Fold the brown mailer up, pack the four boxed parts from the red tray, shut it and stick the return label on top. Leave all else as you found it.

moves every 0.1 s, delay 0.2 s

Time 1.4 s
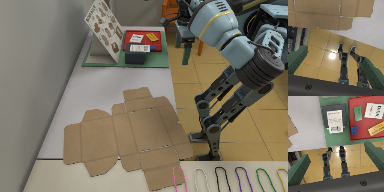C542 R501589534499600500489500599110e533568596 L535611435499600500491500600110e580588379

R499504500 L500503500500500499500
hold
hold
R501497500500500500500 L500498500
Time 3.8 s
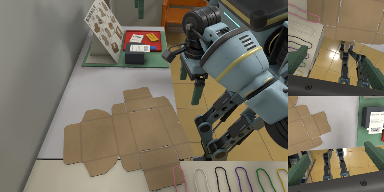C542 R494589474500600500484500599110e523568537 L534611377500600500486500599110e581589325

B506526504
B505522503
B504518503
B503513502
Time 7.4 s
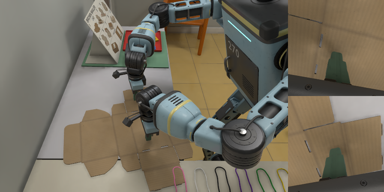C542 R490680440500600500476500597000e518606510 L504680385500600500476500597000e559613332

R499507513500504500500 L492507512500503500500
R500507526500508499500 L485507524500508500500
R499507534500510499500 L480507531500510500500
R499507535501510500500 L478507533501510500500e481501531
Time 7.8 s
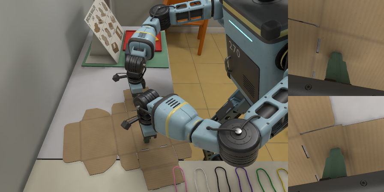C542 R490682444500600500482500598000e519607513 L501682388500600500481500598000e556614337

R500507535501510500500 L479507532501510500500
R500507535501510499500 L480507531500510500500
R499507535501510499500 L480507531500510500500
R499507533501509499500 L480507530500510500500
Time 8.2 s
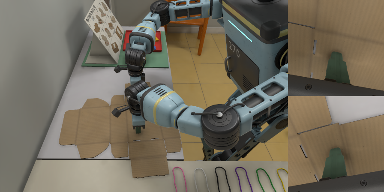C542 R490682457499600499496501600000e520607525 L492682401500600500495500600000e548614350

R499507529501507499500 L483507526500508500500
R500506523501506500500 L487506521500506500500
R500499515 L492500512
R499491508 L497491503
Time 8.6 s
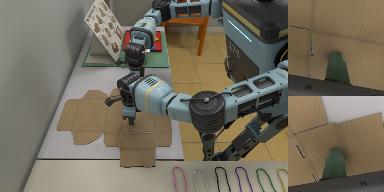C542 R489682467500600499507501600000e523606534 L485682411500600500507500600000e544614363

R495479499501498500500 L499477486501498500500
R492473494501496500500 L498468470501495500500e503481474
R485480497501496500500 L490480460500495500500e503485479
R477490503500497500500 L480494457
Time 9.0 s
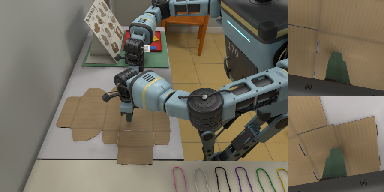C542 R487675468500600500505500600000e522603535 L484674406500600500504500600000e544610357

R473500508 L474504456
R472504509 L473504458
R474506509 L476506461
R477506508 L477506464
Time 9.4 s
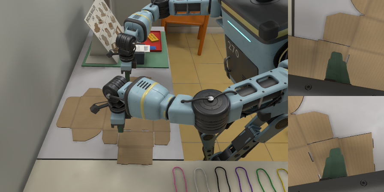C542 R476673471500600500503500600000e521602532 L474673387500600500502500600000e544608356

R483504507 L483504473
R492502504 L492502488
hold
L500500500
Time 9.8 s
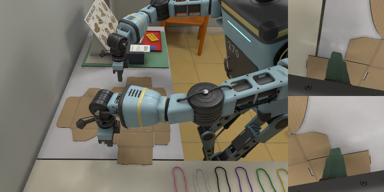C542 R469675473500600500503500600000e521603529 L467675376500600500502500600000e542608363

hold
R499506500 L499506503
R497516500500499500500 L498515510500499500500
R497520500 L498519512
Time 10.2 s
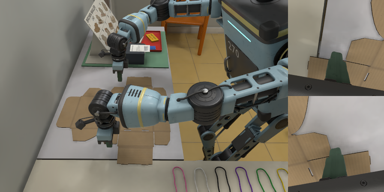C542 R469676473500600500503500600000e521603528 L467676376500600500502500600000e542608364

R499517500 L499516507
R500511500 L500511501
R500508500 L500509499
R500506498 L500506502
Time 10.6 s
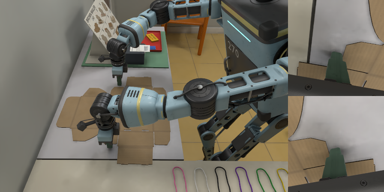C542 R468683473500600500502500600000e521607526 L466682379500600500502500600000e541611371

R500504495 L500503505
R500504493 L500503508
R500504490 L500503509
R500504491 L500501508
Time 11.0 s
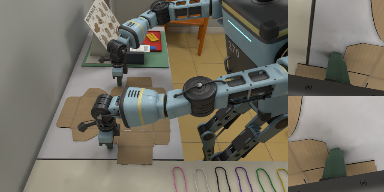C542 R468683473500600500502500600000e521607525 L466683380500600499501501600000e541611373

L500497506
L500492505504500499500
L499488506510500500500
L499485509515501500500
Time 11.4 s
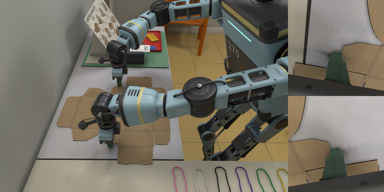C542 R468683472500600501502499600000e520607524 L466681381500600501501499600000e541611372

L500483513517501500500
L500482520516500500500
L500483527515500499500
L499488535511501499500
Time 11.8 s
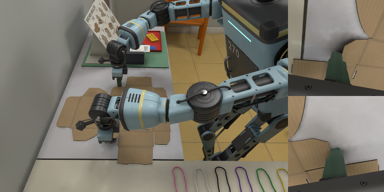C542 R468683472500600501502499600000e520607524 L466674384500598521501479598000e542610364

L499496536e499498510
R501504495499500500500 L500502533499500500500e498498512
L500508530496500500500
L500515526497500500500
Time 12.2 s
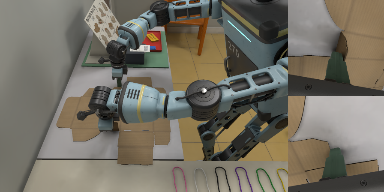C542 R468683471500600501502499600000e520608524 L466671398501596529502471596000e541609368

L500519520
L500520513
L500518507
R500504494 L499513503
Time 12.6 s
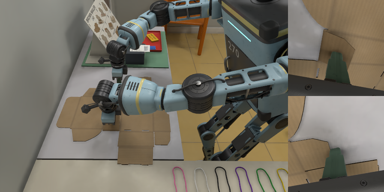C542 R468683471500600501502499600000e520607524 L467678408501597526501474597000e541611378

R500504491
R500502490
R500498490
R500493490495499500500
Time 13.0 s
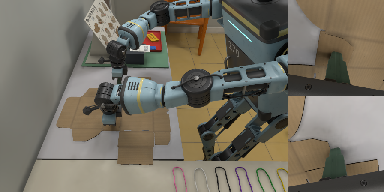C542 R468683471500600501502499600000e520608523 L467681408500597526501474597000e541611383

R500487491490500500500
R501484490485500500500
R501483486483499501500
R500482480483499501500
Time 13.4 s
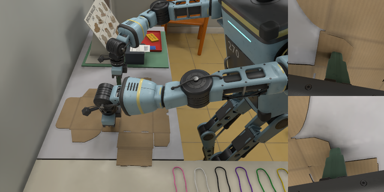C542 R468679469500600491502509600000e521607528 L466681407500597525501475597000e541611383

R500482472484500500500
R500488465489500500500
R499496465
R499502466501500500500 L501504501
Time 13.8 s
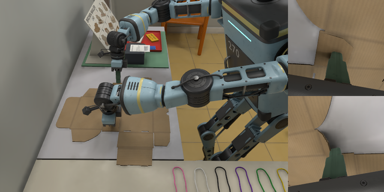C542 R468672460499596471502529596000e522607530 L466681408500597525501475597000e541611383

R499509468504500500500
R499515473
R499519480501500500500
R499518488
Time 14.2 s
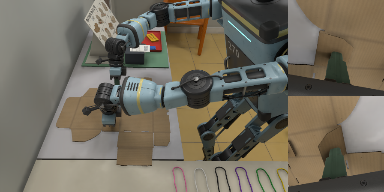C542 R468675446499597474502526597000e519609517 L466681408500597526501474597000e541612382

R499516493
R499511496
hold
R500494505502500500500e498492504 L501495497499500500500
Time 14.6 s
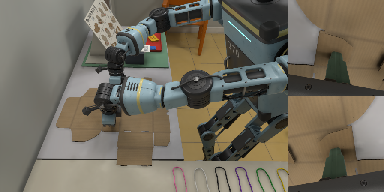C542 R468681442499597474502526597000e520612512 L466681408500597526501474597000e541612382

R501479516505500500500e497482513 L501479488496500500500
R501465525506500500500e498475520 L501464478494500500500
R508462532506500500500 L506460470493500500500
R515468539507500499500 L514466463493500500500
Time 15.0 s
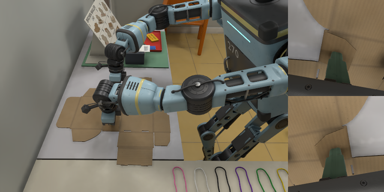C542 R468672448499598479502521598000e519605517 L467672403500598521502479598000e541609372

R525480534507500499500 L523479465494500500500
R534492523506500499500 L532492474495500500500e517497448
R540500518505500499500 L539501481495500499500e520500453
R547503518505500499500 L546503481495500499500e524501453
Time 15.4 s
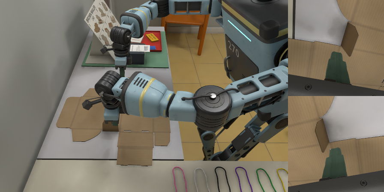C542 R478663462499599489502511599000e521598532 L476663390499599511501489599000e546605350

R553505518505500499500 L552505481495501499500e528502455
R556507518505500499500 L556508480495501499500e531502458
R556511516505500499500 L556511482495500500500e531503463
R553522510504500499500 L552521488e529508471
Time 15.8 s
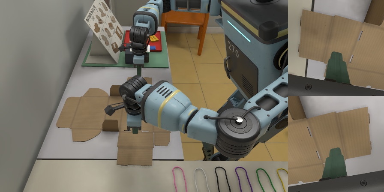C542 R500665470500600496502504600000e526597544 L498665381500600503502497600000e558605330

R546529504 L546529494499500499500
R527520501 L528521499
R510508500 L510509501
L500501501
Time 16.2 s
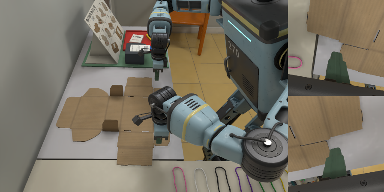C542 R519674473500600500502500600000e528602548 L516674377500600500501500600000e568609320

hold
hold
hold
R500512498 L500512498
R500523495 L500523496500501500500
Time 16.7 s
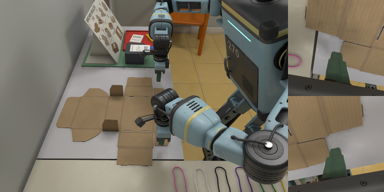C542 R519674473500600500502500600000e528602547 L516674377500600500501500600000e568609320

R500522496 L500523496
R499513498 L500514498
R500510500 L500509500
R500507500 L500506501
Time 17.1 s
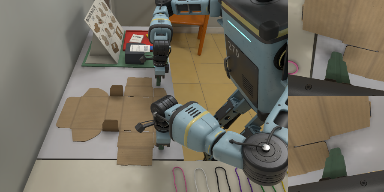C542 R519682471500600500502500600000e528607545 L516682376500600500502500600000e569613321

R500505498 L500504503
R500505495 L500504506
R500505492 L500504509
R500505490 L500504510
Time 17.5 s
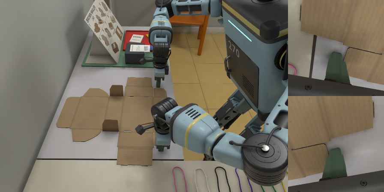C542 R519683471500600501502499600000e528607544 L516683376500600500502500600000e569613322

L500500508
L500496506
L499490504507500500500
L499486505513500500500
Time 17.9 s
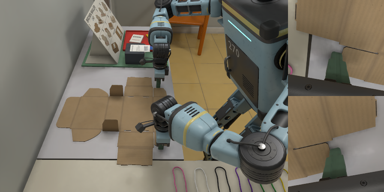C542 R519683470500600502502498600000e527607543 L517683379500600499502501600000e568614322

L500484509516500500500e511494489
L500482514516500499500
L500482522515501499500
L500485529514501500500
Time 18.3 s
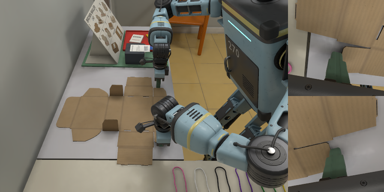C542 R519683470500600502502498600000e527607543 L517677380500599516502484599000e572611318

L501493536
L500498533501499500500
L500505532497500500500
L500512529497500500500
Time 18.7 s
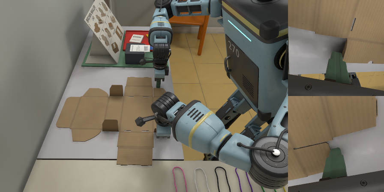C542 R519683470500600502502498600000e527607543 L517671392501596530502470595000e569613321

L500517522498500500500
L500520515
L499519509e495507508
R500505494 L499516505
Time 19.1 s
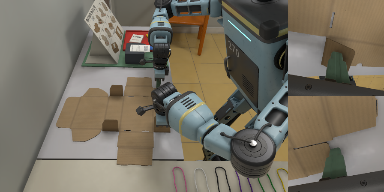C542 R519683470500600501502499600000e527607543 L517676404500597526502474597000e564617328

R500505492 L499509501
R500504490
R500501489498500500500e497498494
R500496489497500500500
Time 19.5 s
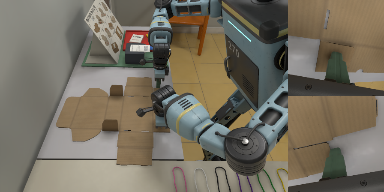C542 R519683470500600502502498600000e527607542 L517681406500597526502474597000e563618330

R499491489492500501500
R499486490486500501500
R499482488482499501500
R500480484482499500500
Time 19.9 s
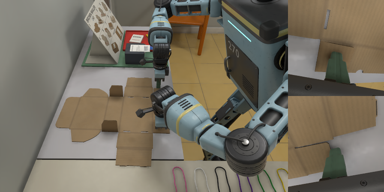C542 R519681468500600497503503600000e528606545 L517681404500597525502475597000e563618329

R499481475483500500500
R499485469486500500500
R499493464
R499499465498500500500
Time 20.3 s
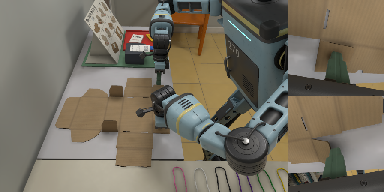C542 R519673462499597474502526597000e531605550 L517681405500597525502475597000e563618330

R499505467502500500500
R499511471504500500500
R499517477
R499520484e495509481
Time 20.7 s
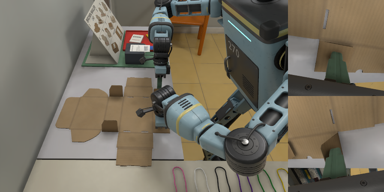C542 R518673447500596473502527596000e524608536 L517681405500597525502475597000e563618330

R499517491
R500513495
R500508498
R500500501 L501501500500500499500
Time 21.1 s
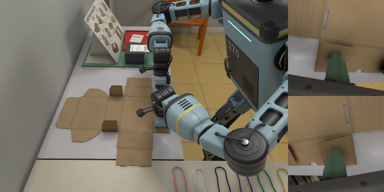C542 R518680441499597474502526597000e523612531 L517681405500597526502474597000e563618329

R499483513503500500500 L500483491497500499500
R498464527507500500500 L498463479494500500500
R496457538508500500500 L494456466492500501500
R493465545508500499500 L491464457492500500500
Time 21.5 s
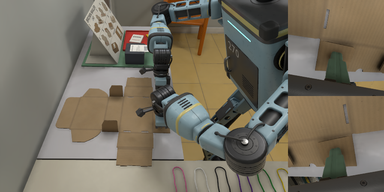C542 R518676445499597477502523597000e523607534 L517676403501597522502478597000e563614327

R484479549508500499500 L482479452492500499500e505479488
R476491551509500499500 L473491450492500499500
R471499552509500499500e512488523 L469499451492500500500
R469502551509500500500 L467502451491500500500
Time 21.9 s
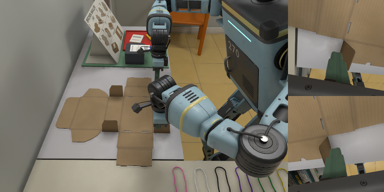C542 R513663464499599489502511599000e527598547 L511663384500599511502489599000e565605322

R468503551509500500500 L467504451491500500500
R470508549509500500500 L468508454492500500500
R478522536507500500500 L476523465494500501500
R487536522504500500500 L485536478496500501500
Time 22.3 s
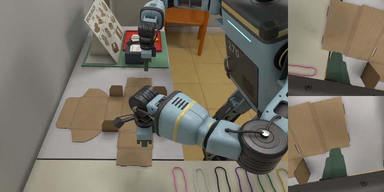C542 R499664486500600502502498600000e532596554 L497664363501600498502502600000e562603325

R494528510502500500500 L493529489497500500500
R498510503
hold
L501501501
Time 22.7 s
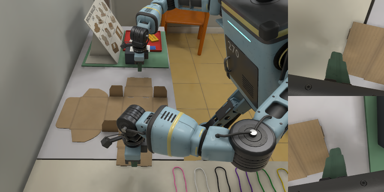C542 R494675494501600507502493600000e532600555 L491674354501600493502507600000e561607327

hold
hold
hold
R500500500 L500501501
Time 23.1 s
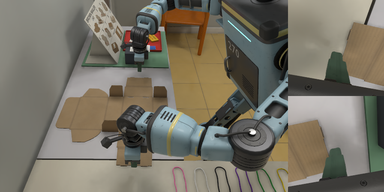C542 R494675495500600507502493600000e533600555 L491675354500600493502507600000e561607327

hold
hold
hold
R499511497 L499510500e499501502
R498521495 L498520501
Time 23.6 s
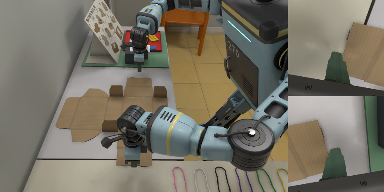C542 R494675495500600507502493600000e533600555 L491675355500600493502507600000e561608327

R499522496 L498521501
R499515498 L499514500
R500509500 L500509499
R500506500 L500506500
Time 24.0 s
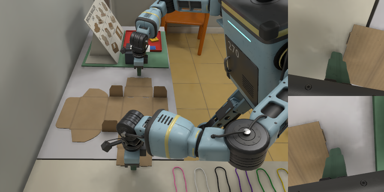C542 R494682493500600507502493600000e531603552 L490682355500600493502507600000e560610329

R500505498 L500504503
R500505495 L500504506
R500505492e496500494 L500504509
R500505490e495499493 L500504511
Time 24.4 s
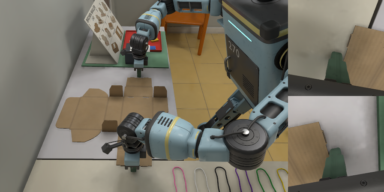C542 R494683493500600507502493600000e531604551 L490683355500600492501508600000e560611330

R500501490
R500496492
R500489493
R499483492497500500500
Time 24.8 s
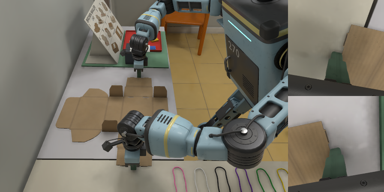C542 R494683491501600508502492600000e530603550 L490683357500600492501508600000e559611330

R499480490492499501500
R499480489486499501500
R499484485481500500500
R499488482480500500500
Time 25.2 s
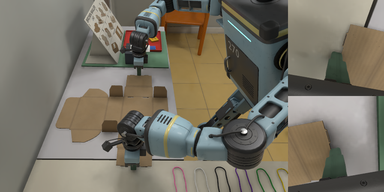C542 R494676490500600502502498600000e532600554 L490683357500600492502508600000e559611330

R500494479480500501500
R500497477480499501500
R499487476484500500500
R498471477491500500500
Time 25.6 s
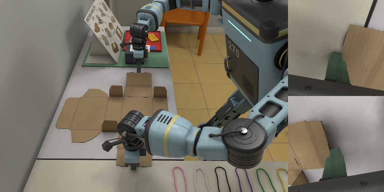C542 R494671483499597475502525597000e537602560 L490683357500600492502508600000e559611330

R499466473501500500500
R499469468509500500500e475481470
R498474462514500500500
R497480459516500500500
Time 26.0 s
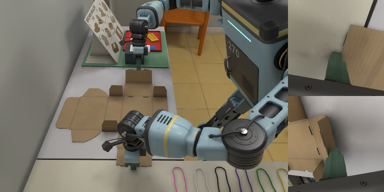C542 R494660473499595468502532595000e532598554 L490683357500600492502508600000e559611330

R498487457516500499500
R499494462515500499500
R499499487507500500500
R500502514498500501500
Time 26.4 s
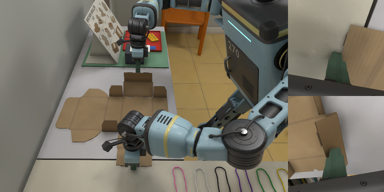C542 R493652455500600491502509600000e520591529 L490683357500600492502508600000e559611330

R500503529493500500500
R500504529492500500500
R500507527494500500500
R500510527495500500500
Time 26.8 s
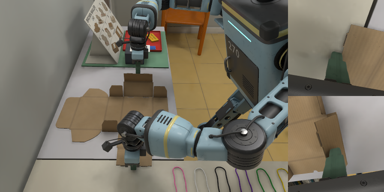C542 R493653461500599489502511599000e524593540 L490683357500600492501508600000e559611330

R500511527495500500500
R500510528496500500500e516502526
R500503538500500500500
R500494542504500500500
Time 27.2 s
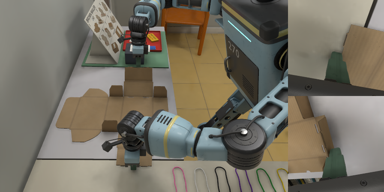C542 R493657472500598481502519598000e530595552 L490683357500600492501508600000e559611330

R500480517506500500500
R499471482507500499500
R498479455507500499500
R498494444506500500500e470492448
